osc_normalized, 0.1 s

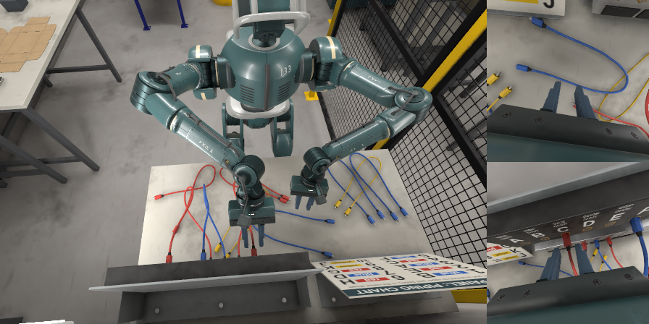R 621 -88 233, 58 0 -81, 0 -100 -1, 28. L 486 98 88, 32 -7 -95, -19 -98 1, 28. Base. Camera 750 -108 887, -49 1 -87, 7 100 -2

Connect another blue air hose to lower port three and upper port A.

[-0.110, -0.006, 0.049, 0.001, 0.026, 0.000, 0.49, 0.055, -0.040, 0.016, 0.020, 0.030, -0.222, 0.50, 0.000, 0.000, 0.000]
